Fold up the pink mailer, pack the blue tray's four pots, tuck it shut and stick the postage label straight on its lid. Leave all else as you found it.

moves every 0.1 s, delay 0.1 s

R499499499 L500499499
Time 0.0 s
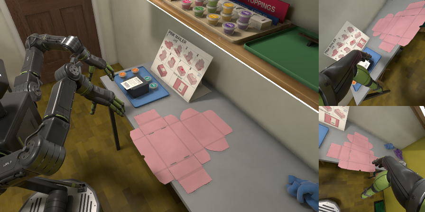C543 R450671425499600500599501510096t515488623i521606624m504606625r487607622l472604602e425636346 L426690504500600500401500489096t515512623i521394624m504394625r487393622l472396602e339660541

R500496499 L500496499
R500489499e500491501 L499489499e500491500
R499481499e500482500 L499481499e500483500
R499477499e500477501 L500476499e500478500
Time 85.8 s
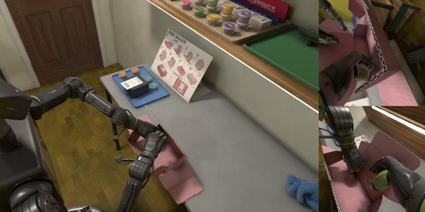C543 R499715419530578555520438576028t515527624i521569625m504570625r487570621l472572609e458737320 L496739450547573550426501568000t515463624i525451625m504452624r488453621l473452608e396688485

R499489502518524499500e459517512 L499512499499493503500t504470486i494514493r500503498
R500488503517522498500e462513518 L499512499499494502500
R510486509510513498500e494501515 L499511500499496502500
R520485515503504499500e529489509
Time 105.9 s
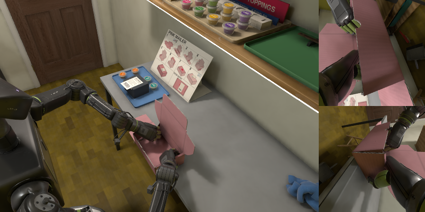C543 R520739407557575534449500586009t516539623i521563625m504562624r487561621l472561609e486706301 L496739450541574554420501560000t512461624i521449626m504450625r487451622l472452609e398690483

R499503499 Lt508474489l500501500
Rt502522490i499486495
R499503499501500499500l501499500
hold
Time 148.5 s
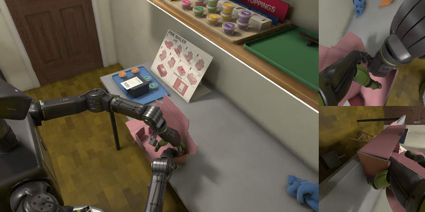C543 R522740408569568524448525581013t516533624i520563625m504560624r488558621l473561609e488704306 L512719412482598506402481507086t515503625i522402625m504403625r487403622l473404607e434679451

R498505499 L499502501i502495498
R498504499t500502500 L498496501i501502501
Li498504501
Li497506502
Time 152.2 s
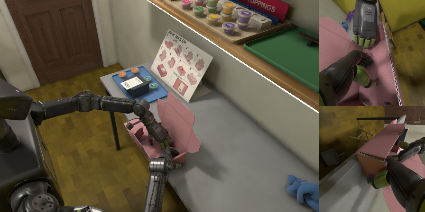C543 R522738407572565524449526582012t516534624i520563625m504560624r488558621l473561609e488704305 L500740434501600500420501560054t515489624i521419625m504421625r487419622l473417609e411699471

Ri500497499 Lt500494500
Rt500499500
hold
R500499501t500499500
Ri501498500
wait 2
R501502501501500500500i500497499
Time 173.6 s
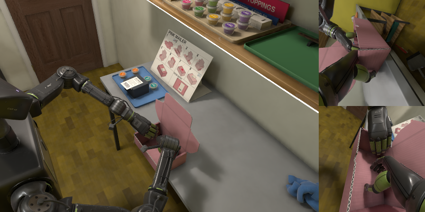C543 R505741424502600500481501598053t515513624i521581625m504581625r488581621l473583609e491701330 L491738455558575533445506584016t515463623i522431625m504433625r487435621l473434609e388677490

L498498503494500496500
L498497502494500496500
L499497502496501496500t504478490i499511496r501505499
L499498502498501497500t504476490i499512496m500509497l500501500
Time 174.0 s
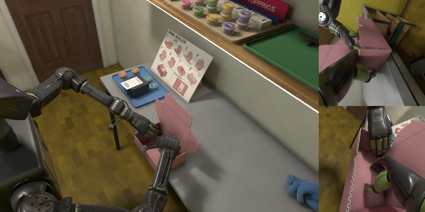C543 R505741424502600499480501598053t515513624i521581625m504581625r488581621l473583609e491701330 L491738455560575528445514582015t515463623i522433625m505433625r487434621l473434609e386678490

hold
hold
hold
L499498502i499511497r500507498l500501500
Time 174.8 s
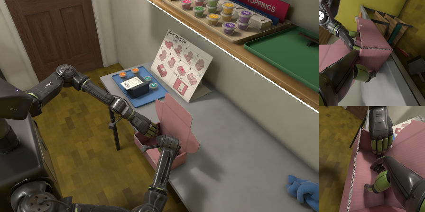C543 R505741424502600500480501598052t514513625i521580626m504581625r488581621l473583609e491701330 L491738455555578529445508583017t515464624i522431625m504432625r488434622l473434609e389674490

Ri501497500 L501504500503500513500
Rt498504499 L501506500499500515500r500499500e520484490
L501504500497500512500
L500505500498500507500i501501500
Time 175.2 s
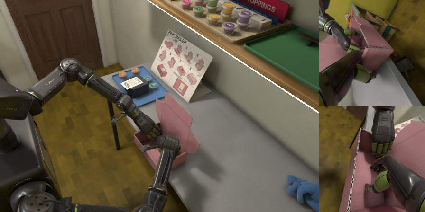C543 R505741424502600500480500598052t514514624i521580626m504581625r488581621l473583609e491701330 L491739455539587530445496583022t515466623i521428625m504429625r488431622l473431609e398663486

hold
Rt499503500 Lt500499501i501497501m500505500r500505500l500505500
Rt499502500
Rt500502500i500497499 Lt500498501m499500500r500505500l500505500
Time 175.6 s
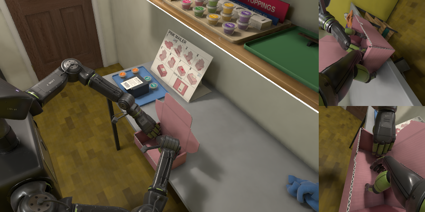C543 R505741424502600500480500598051t513514624i522580626m504581625r488581621l473583609e491701330 L492739455537588529445495583021t515466624i520429625m504431626r488433622l473434609e400663486

Lt500497500r499500500l500504500
Rt500501501 Lt500496500l500504500
Rt501501501i499496500 Lt501496498i501500500m500503499r500501499l500495500
Lt502486494i501507499m501506498r501503499
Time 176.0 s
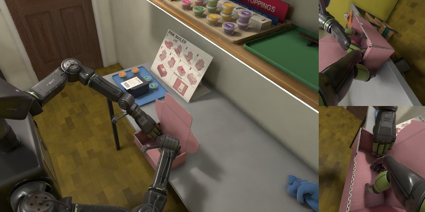C543 R505741424503600499480501598051t513514624i521581625m504581625r488581621l473583609e491701331 L491739455537588529445495583019t515463625i520428625m504430626r487433622l473437609e399663486

Lt503476489i500513497m501509497r501505499
Lt503473488i500515497m501509497l500499500
Rt502500501 Lt503474488r500505499l500501500
Ri500496501 Li501511498m500507498r500503499
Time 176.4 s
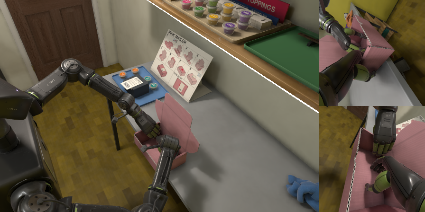C543 R505741424503600499480501598051t513514624i521580625m504581625r488581621l473583609e491701331 L491740456537588529445495583012t515460623i520432624m504433625r488435622l473433609e399663486

Rt503500501 Lt503477489r500501499
Rt503500500
Rt503500500 Lr500503499
Rt504500500 L499503498
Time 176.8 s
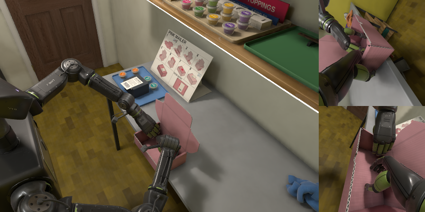C543 R505741424503600500480501598051t514514625i521579626m504581625r488581621l473583609e491701331 L491740456537588529445495583010t515459623i520433624m504434625r487436621l473434609e399663486

L499502497501501499500
Ri499498500 L499500497502501498500t503477489i500510497m500506498r501504499l500501500
Rt504500500 L499498497502500498500
L500496497502500498500
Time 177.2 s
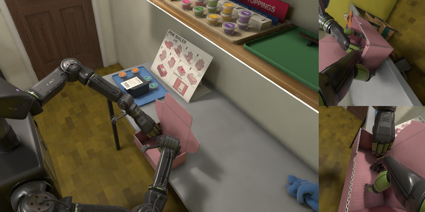C543 R505741424502600500480501598051t514513625i522579626m504581625r488581621l473583609e491701331 L491740456538587530445495584007t515458622i520435624m504435624r488437621l473434609e399663486

L501494496502501497500t503479490m500505498r500504499
L501493495502501497500t503480491l499501500
Rt505501500i498499499 Lr500504499
Li500508498m500505498l500501500
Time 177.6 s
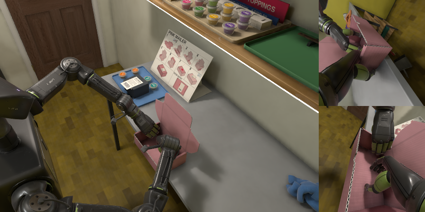C543 R505741424502600500479501598052t514513624i521579625m504581625r488581621l473583609e491701330 L491740456540585533446494584004t515456622i520436623m504437624r488437621l473435609e398662486

Ri498500500 Lm500506498r500505499l500501500
Lt503479490l500501500
Li500509498l500501500e499504501
Ri500500501 Lr501505498e496514503
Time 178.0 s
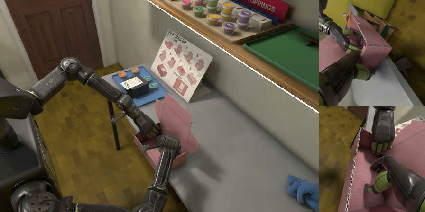C543 R505741424503600500479501598051t515513624i520579625m504581625r488581621l473583609e491701330 L491740456540585533446494584004t515456623i520437624m504437624r487438621l473436609e398662486

Rt505500501 Lr501505498l500501500e492522505
Re499504499 Lt502477489l500501500e491526504
Ri500501501 Le491527503
Li500509497e493527501
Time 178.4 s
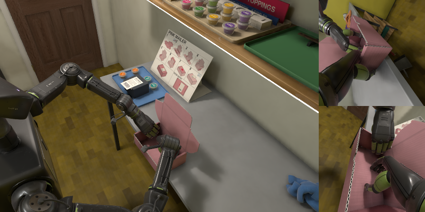C543 R505741424503600500479501598051t515513624i521579625m504581625r488581621l473583609e491700330 L491739456540585533446494584004t515457623i520437624m504437624r488439621l473437609e394673488

Le493526500
Ri499502500 L501494496e493526499
L501495496499499499500e495526497
Ri499503500 Le495526496
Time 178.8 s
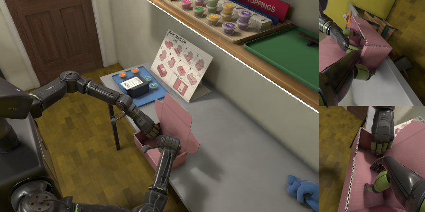C543 R505741424503600500479501598051t515514624i521579626m504581625r488581621l473583609e491700330 L491739456541585533446494584004t515457623i521437624m504438624r488439621l473437609e392682488

Le497526494
Le496527493
Le497523493
hold
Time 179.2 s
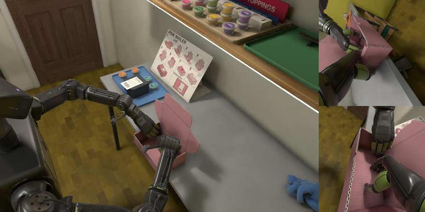C543 R505741424503600499479501598051t515514624i521579625m504581625r488581621l473583609e491700330 L491739456540585533445494584004t515457623i521437624m504438624r488439621l473437609e390695485

hold
Ri500503500 Lm501505499
Rt504499500
hold
Ri499503501 L501495496502500497500t501487495i500505499m500503499r500503499
L501495495506501494500t500499500i500501500m499500500r500501500
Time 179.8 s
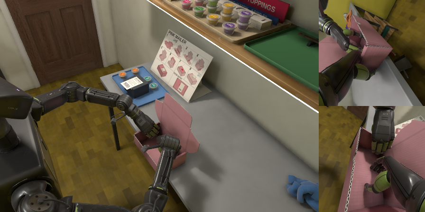C543 R505741424503600499479501598051t515514624i521580625m504581625r488581621l473583609e491700330 L491739456541585533445494584004t515457623i521437624m504438625r488439621l473437609e390696485

Ri499504501 L501495495509501492500t500501500i500498500m500498500r500498500l500498500
Rt504499501 L501496495510501491500
L502497496510501491500m500499500r500499500
Rt504498501 L502498496510501491500i500502500m500503500r500501500
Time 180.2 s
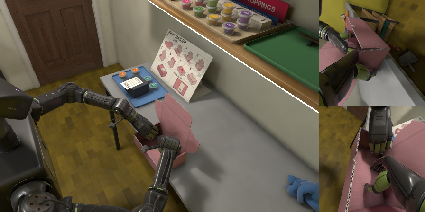C543 R505741424503600500479501598051t515514624i521580626m504581625r488581621l473583609e491700330 L491738455550575543446488583011t516462624i521436624m504436625r488437621l473436609e389697485

L502499497508501492500i500506500
Rt504497500 L501502497t498494498i500506500
Ri500504500 L501507498t497493497
L501511498t497492497
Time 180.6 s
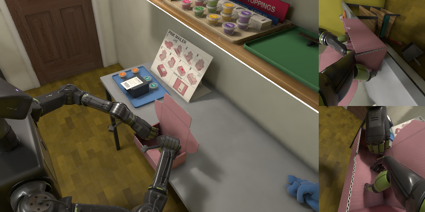C543 R505741424503600500479501598051t515514624i521580626m504581625r488581621l473583609e491700330 L492738455555568548446485583009t517464625i521441624m504439625r488438621l473435609e387699484

L500514499t497490496
L501517499t498489496
Rt504496501 L501518499t499487496
Lt500486496
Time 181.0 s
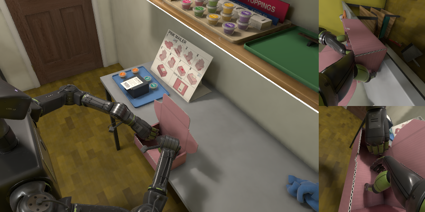C543 R505741424503600500480501598051t515514624i520580625m504581625r488581621l473583609e491700330 L492739454554569547446486583009t513465624i521442624m504439625r488438621l473435609e388699484

Lt501484495
Lt502483495
Lt502482495
R500511497t504495500 L501514501501500497500t502496499i501500502m500504501r500504501l500505500
R499509497500499501500 L500507501496500496500t502499500
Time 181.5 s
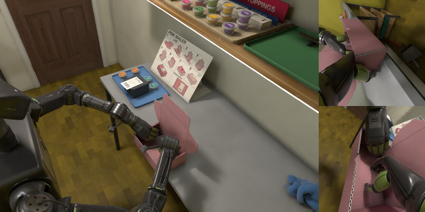C543 R505741424503600499480501598051t515514625i520580625m504581625r488581621l473583609e491700331 L492739454554570547446486583009t513465625i521442624m504439625r488439621l473436609e388699484

R499507497502499501500i501503500 L500501502492500496500t502499500i501501501m500505500r500505500l500505500
R498505497502499501500 L499494503491500496500i500497501m500506500r500506500l500505500
R497505498502500501500i501499500 L498491505492501497500r500505500l500505500
R495504501502502501500i500497500 L499492507496502497500t501493498i500502499m500501499r500505500l500506500
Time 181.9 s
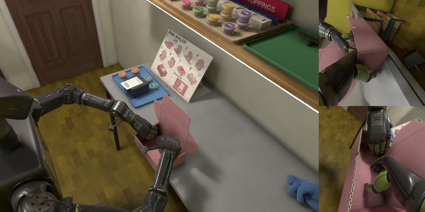C543 R505741424502600501478499598053t516513624i521583625m504581625r488581621l473583609e491701329 L491738454555574538445498584008t515467625i521443626m504445626r488445622l473443609e385699485

R493505504501503501500t503496501 L499495510499503498500t501483494i500509497m500505496r500504498
R493505505500503500500 L499496511500504498500t502473489i499514495m500509495r500507497l500501500
R494505504500503500500 L500496510t502470487i499514494m501510495r501508497l501503499
Rt503498500 L500496507i499514494r501507497
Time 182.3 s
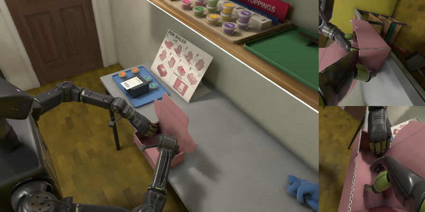C543 R503741426502600502482499598054t515511625i521581625m504581625r488581621l473583609e490701331 L491738457558574533450501587004t515464624i521445625m503445626r487445623l473445610e383697486

Rt503499500 Lr501508496
hold
hold
Rt503499500 L501496502500499499500 B502503501
B508512502
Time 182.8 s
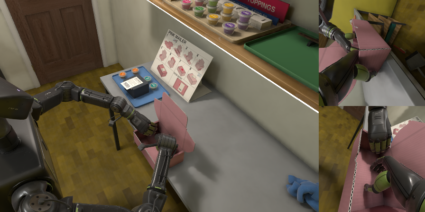C543 R503741427502600502483499599053t515512624i521581625m504581625r488581621l473583609e490701331 L491738458558574533450500587004t515464624i521445625m505445626r487446622l473446610e382696487

Rt502499500 L501496504 B516524503
B524535504
B529542506
Rt500499501 L501497505 B531544506
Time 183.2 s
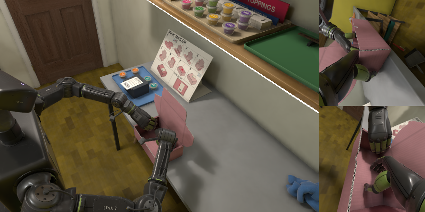C543 R503741438502600502482498598053t517513624i521581625m504581625r488581621l473583609e491702344 L491738469558574534450499586004t515464625i521445625m505445626r487446622l473446609e382696498

B529541505
Lt501471487i499513495r502508496 B523533504
Rt499501500 B515522503
Rt499502500
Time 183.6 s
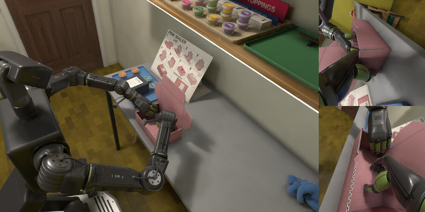C543 R503741464502600501481499598054t516511625i521581625m504581625r488581621l473583609e493701367 L491738494558574534448501586004t515464625i521445625m505445626r487446622l473446610e382696520

hold
hold
hold
hold
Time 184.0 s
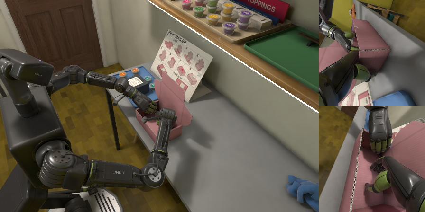C543 R503741465502600502481498598050t514515624i521581625m504581625r488581621l473583609e493701369 L491737496557574535448500585004t515464625i521446625m505445625r487446622l473446609e381696522

L500497502
Rt501498500
Lt500471487l501503499
hold
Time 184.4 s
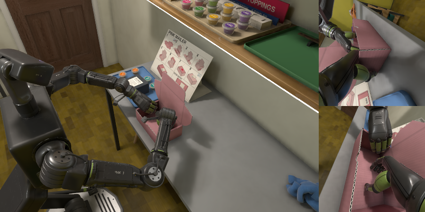C543 R503741466502600502481499598051t515514624i521581625m504581625r488581621l473583609e493701369 L491737497557574535448500585004t515464625i521446625m505445625r487446622l473446610e381696522

hold
R500500499500500500500 L499500500500500500500t499478491i499509496m500507496r501506497l501502499
R500501499t501497501 L498501500t500492498i500503499m500502499r500502499l500501500
R499502499 L498502500t500501500i500499500m500499500r500499500l500499500
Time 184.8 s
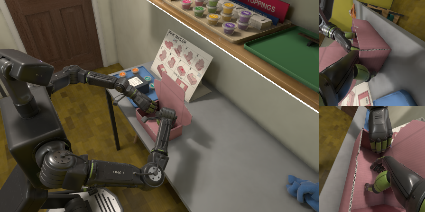C543 R503741466502600501481499598051t515514624i521581625m504581625r488581621l473583609e493701370 L491738497557574535448500585005t515465625i521445625m505445626r487445622l473446609e381696522

R499503498 L498501499500499500500t500503500i500497500m500497500r500497500l500498500
R499504498 L497502500t500505500i500495500m500495500r500496500l500493500
R500505498t501497500 L496500499t500501500i500499500m500498500r500496500l500495500
L491487495499499501500t500506500i500493500m500493500r500492499l500493500
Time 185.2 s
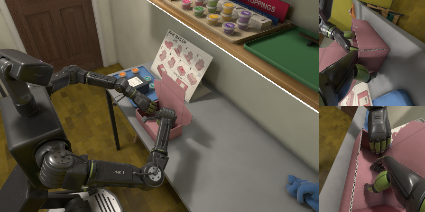C543 R503741466503600502481499598052t515513625i521581625m504581625r488581621l473583609e493701370 L490738497557574536447500585013t515469625i521441625m505441626r487442622l473441610e381696522

L485473491498500502500t500515499i500484500m500489499r500482499l498482500
R499505497 L482465490498500503500i500482499m500489499
L482465490497499504500t500501500i500497500m500497500r500498500l500496499
L485470497494497506500t500507500i500493500m500489500r500493500l501492499
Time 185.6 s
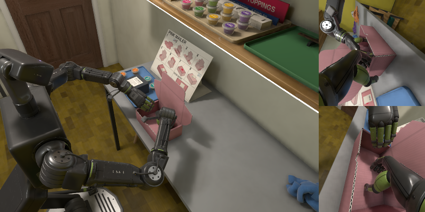C543 R503741466503600501481499598053t515513624i521581625m504581625r488581621l473583609e493701370 L482725493553578533446500584038t515481624i521425625m505430625r487426621l471425610e376691525

Rt501498500 L488475504490494509500t500511500i500490500m499485500r500489500l501488500
L491482511484490513500
L494488516481487516500i500494500
L496492519480486516500m500498500l500499500
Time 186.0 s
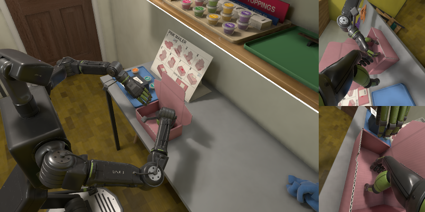C543 R503741466503600501481499598052t515513624i521581625m504581625r488581621l473583609e493701370 L478718497537590523437506577060t515491624i521416625m504416625r487415622l472413610e376686526

L497492520480485516500
L496493521480486516500
L496493521480486516500
Rt502499500 L496495521480486516500
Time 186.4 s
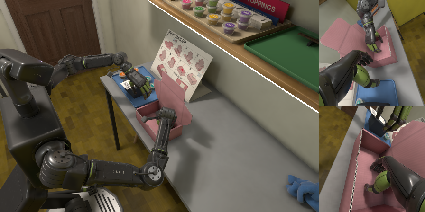C543 R503741466503600501481499598053t515513624i521581625m504581625r488581621l473583609e493701370 L475715507508600495417510556062t515492624i521415625m504415625r487415621l472412610e380684526

L497495521480486516500e512493499
Rt502499501 L500496520480485516500
L503497518481484515500
L506499515487481507500
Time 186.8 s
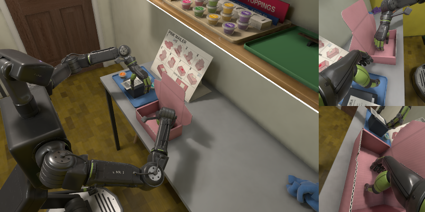C543 R503741466503600501481499598052t515513624i521581625m504581625r488581621l473583609e493701370 L474714515490593464406503533062t515492624i521415625m504415625r487415621l472412610e386682525

L509500514494476499500
Rt501499500 L512502512497472496500
L516502510498471494500
L519504508499470494500
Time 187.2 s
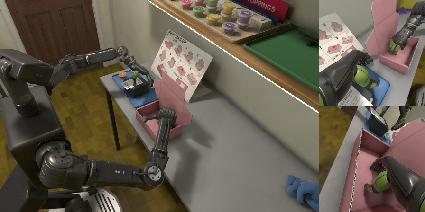C543 R503741466503600501481499598052t515513624i521581625m504581625r488581621l473583609e493701370 L480715520511590457401508493062t515492624i521415625m504415625r487415621l472412610e378684526

L519504507500472494500
L512502503500483496500
hold
hold
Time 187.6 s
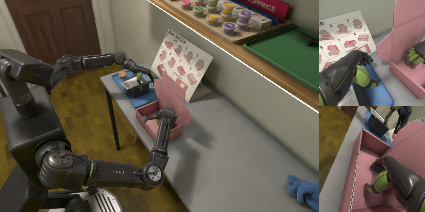C543 R503741466503600501481499598052t515513624i521581625m504581625r488581621l473583609e493701370 L486716523526588461406514467062t515492624i521415625m504415625r487415621l472412610e376685527

hold
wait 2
L500498497
L500497497
Rt502500501
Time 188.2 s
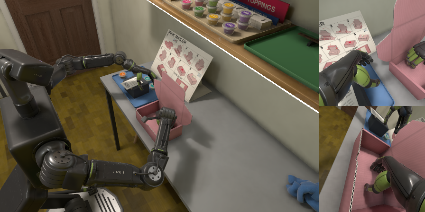C543 R503741466503600501481499598052t515513624i521581625m504581625r488581621l473583609e493701370 L486715522526588461406514468062t515492624i521415625m504415625r487415621l472412610e376685527

hold
hold
L507499485e506498499
L512499472e510496499
L503497470
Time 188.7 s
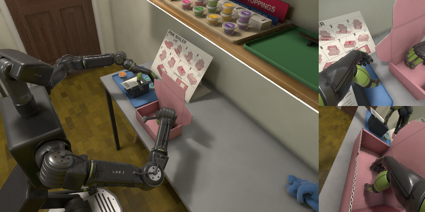C543 R503741466503600501481499598052t515513625i521581625m504581625r488581621l473583609e493701370 L487715520527588461406514468062t515492624i521415625m504415625r487415621l472412610e377684527

Rt501500500 L489497476
L483496479
L483496478500499500500
Rt501499500 L488496475
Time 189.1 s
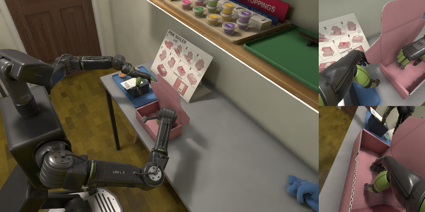C543 R503741466503600501481499598053t516513625i521581625m504581625r488581621l473583609e493701370 L484714508527588461407514467063t515492624i521413625m504415625r487415621l472412610e372683527

L494497473i501502500
L501498472i501504500
Rt501502500 L506499472
Rt502508500i500497500m500499500 L509501476i501506500
